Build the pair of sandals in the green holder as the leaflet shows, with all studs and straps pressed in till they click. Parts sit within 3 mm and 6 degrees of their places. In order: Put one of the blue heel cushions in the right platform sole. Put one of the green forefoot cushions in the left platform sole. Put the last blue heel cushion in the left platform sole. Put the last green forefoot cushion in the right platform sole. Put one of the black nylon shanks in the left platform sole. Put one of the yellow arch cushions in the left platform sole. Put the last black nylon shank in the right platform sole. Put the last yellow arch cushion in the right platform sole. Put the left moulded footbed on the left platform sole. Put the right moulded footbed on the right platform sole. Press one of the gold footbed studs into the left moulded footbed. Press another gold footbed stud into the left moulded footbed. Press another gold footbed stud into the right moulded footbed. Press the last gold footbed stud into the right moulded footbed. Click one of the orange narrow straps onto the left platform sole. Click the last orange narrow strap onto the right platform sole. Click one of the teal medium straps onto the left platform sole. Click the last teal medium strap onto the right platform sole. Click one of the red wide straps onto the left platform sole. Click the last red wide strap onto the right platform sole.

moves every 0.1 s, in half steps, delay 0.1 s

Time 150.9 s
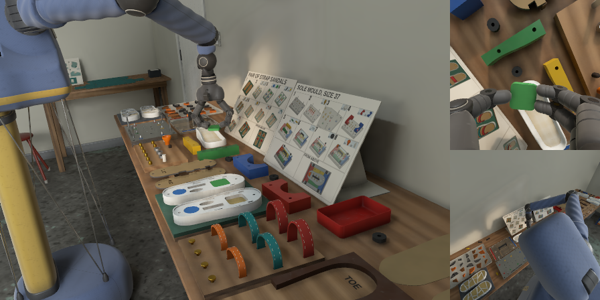C518 R479600628500600500403500525040t500465659i515528660m485528660e439475538

R510496390500522500500e438506430
R508496391500522498500e436508430
R510496390498522498500e442508440
R510496390498520500500
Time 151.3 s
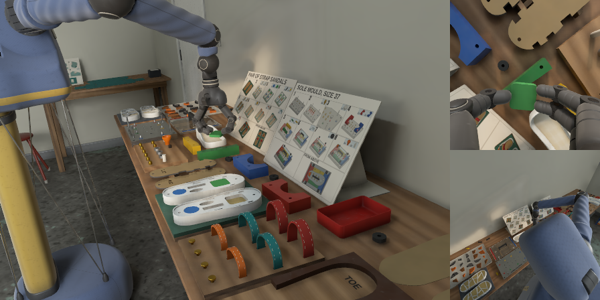C518 R482599604500600501409500540040t500465659i515528660m485528660e426475522

R510496390498520500500
R510496390498522498500
R508496391500522498500t500510495m500494498
R508496391500522500500
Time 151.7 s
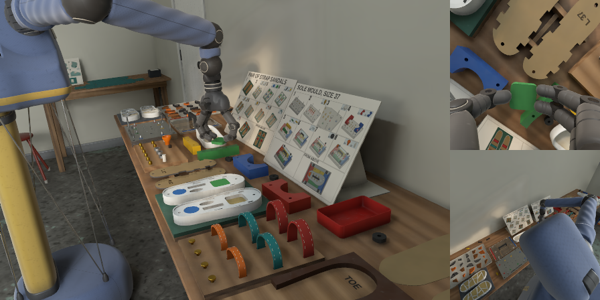C518 R485599581500600500416500554040t500465659i515528660m485528660e413477511

R510496390498522500500
R511498392498522498500
R510498390498522498500
R510496390498522498500
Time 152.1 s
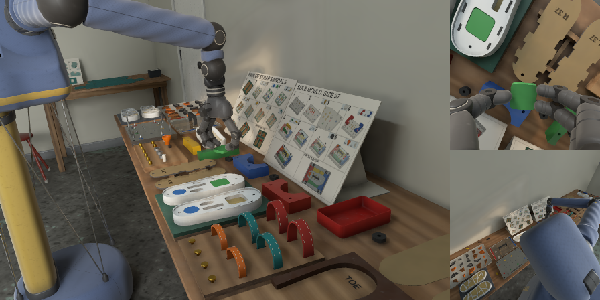C518 R488600554500600500427500569040t500465659i515529660m485528660e400479501

R510494390498522500500
R508496391500522500500
R511496392500522498500
R510496390498522498500
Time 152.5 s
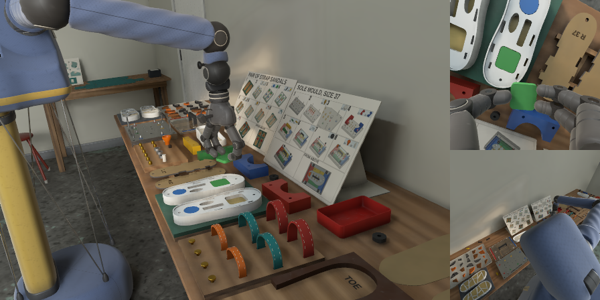C518 R490599533499600501438499578040t500465659i515529660m485528660e395479498

R508496391498522498500e489506496
R510496390498522498500e494510499
R508496391498522498500
R509498395498522498500
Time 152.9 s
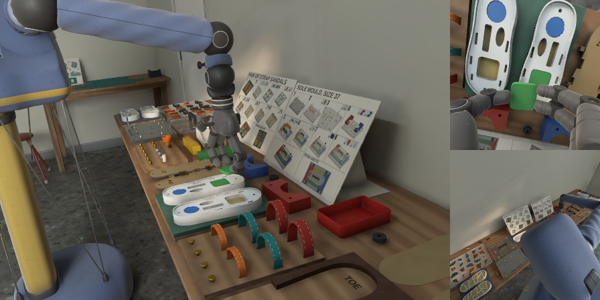C518 R493599510500600501451499587040t500465659i515529660m485528660e390480496

R508504401498520500500
R508516423498514500500
R503528449
R500528476
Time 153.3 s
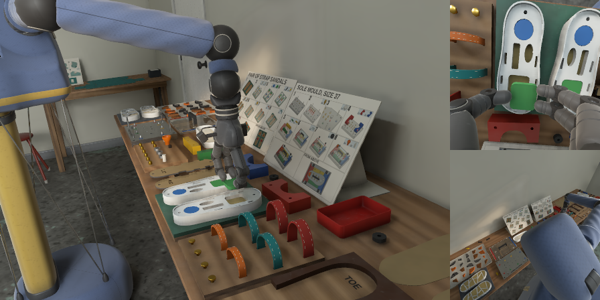C518 R495603491499600501463499593040t500465659i515529660m485528660e392480497

R497522492
R496512503
hold
hold
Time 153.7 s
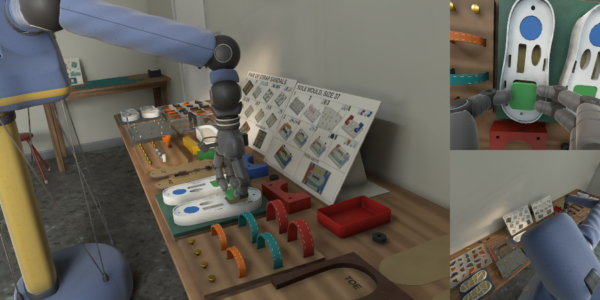C518 R496607488499600500463500593040t500465659i515529660m485528660e394480498

R496496503500500498500
hold
hold
hold
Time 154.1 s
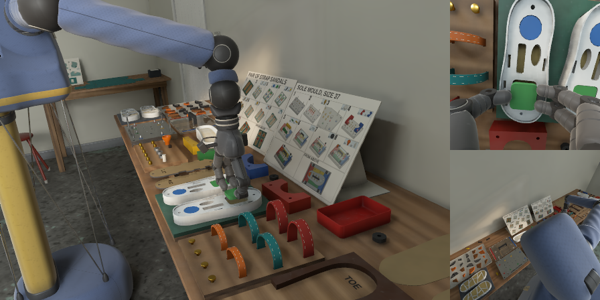C518 R495607489500600500462500593040t500465659i515529660m485528660e393480497

hold
hold
R496494503
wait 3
R498500500500502500500
R498502500500504500500
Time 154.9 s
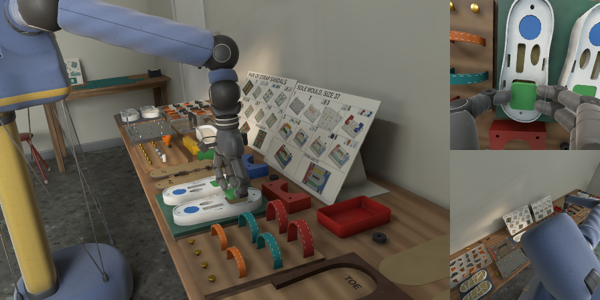C518 R495607489500600500462500593040t500465659i515529660m485528660e393480497

R498504502
R498506502500502500500
R498508502
R498506500
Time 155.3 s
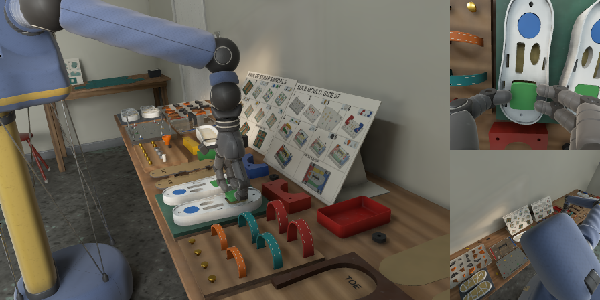C518 R496609489500600500464500593040t500465659i515529660m485528660e394480498

R498502498
R498500500
R496500503
R494500503
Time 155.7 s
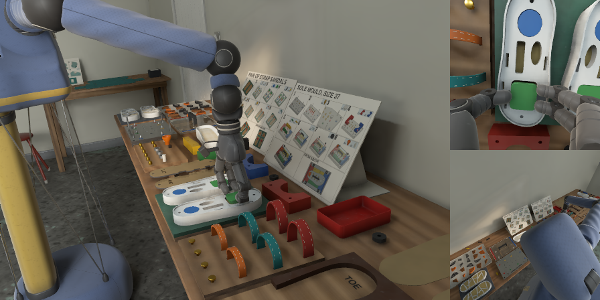C518 R496610489500600500464500593040t500465659i515529660m485528660e395480498

R494500501
R494500499
R491500498
R489500498
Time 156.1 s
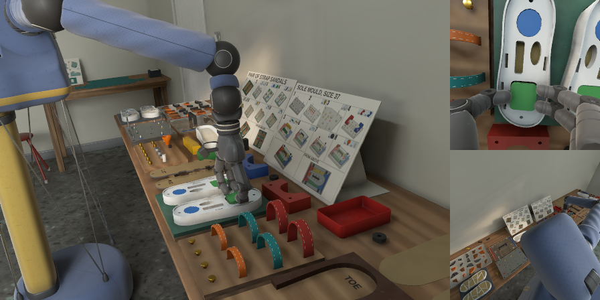C518 R496611489500600500465500594040t500465659i515528660m485528660e395480498

R492500499
R496500503
R498500502
R500500502
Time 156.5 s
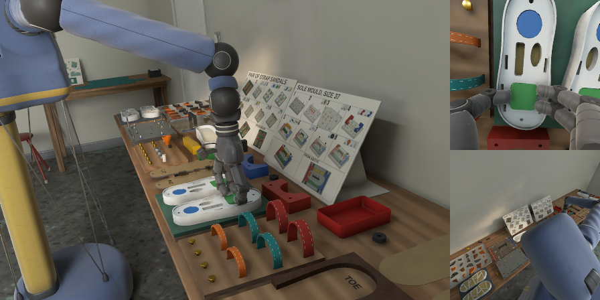C518 R495612488500600500465500594040t500465659i515528660m485528660e395480498

R498498502
hold
hold
R496494501t500506497i500494498m500496499
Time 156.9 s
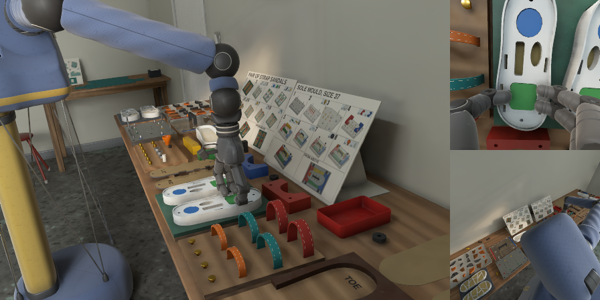C518 R495612489500600500465500594040t500465659i515528660m485528660e395480498

R496492501t500502500i500498500m500499500
Rt500499500i500501500m500501500
Rt500497504i500502500m500502500
Rt500496506i500504500m500504500
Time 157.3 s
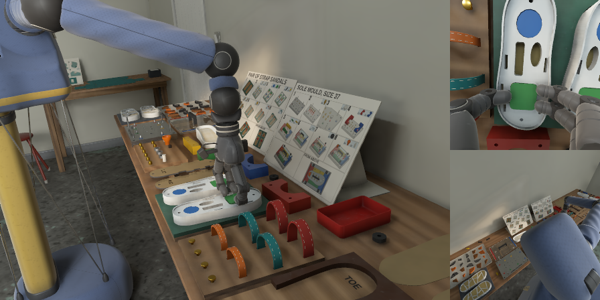C518 R495612489500600500465500593041t500465659i515529660m485528660e395480498

Rt500497504i500507501m500507501
Rt500499501
Ri500504501m500504501
R498490500t500495504i500506508m500506508
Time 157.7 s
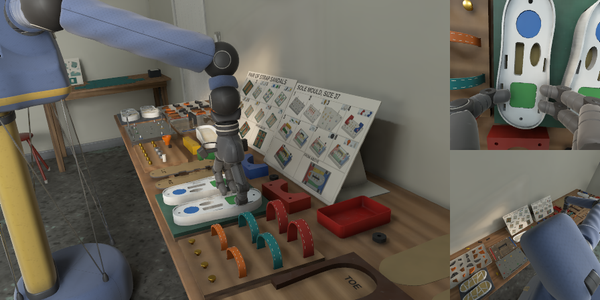C518 R495611489500600500465500593049t500463662i515535661m485535661e395480498

R498474500t500493506
R496456513t500495505i500504507
R494444534t500499502i500502503m500502503
R491450563500496500500t500500501m500501501
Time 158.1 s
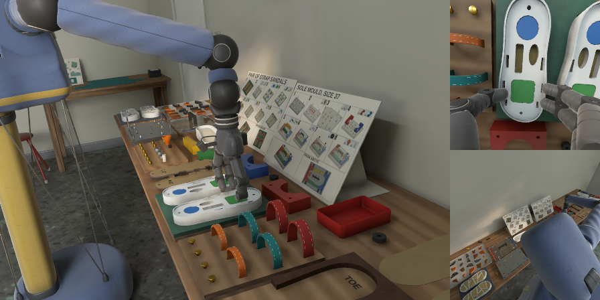C518 R495605490500600500465500594061t500457668i515541669m485540669e393480497

R490470589500494500500t500501499
R489488608500494500500
R489496614502494502500
R487498614502492502500t500499500i500499499e519504513
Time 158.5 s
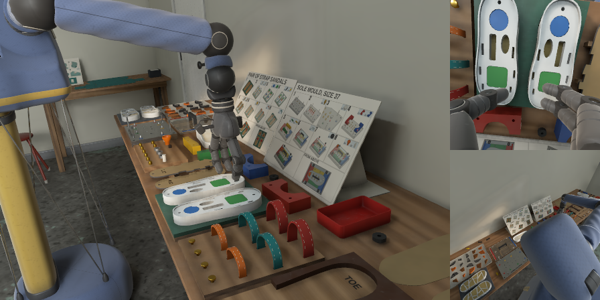C518 R493600509501600499461501592060t500458668i515541670m485541670e390479495

R489498614502492500500e521506514
R488496612502492500500
R488496612504492499500
R486498612504492501500
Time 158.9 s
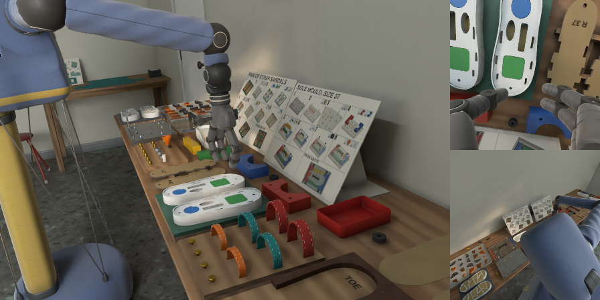C518 R491600536501600500455501589061t500458668i515540669m485541670e394480498

R486498612502494502500
R488496612502494500500
R489496614502492500500
R486498612502492500500
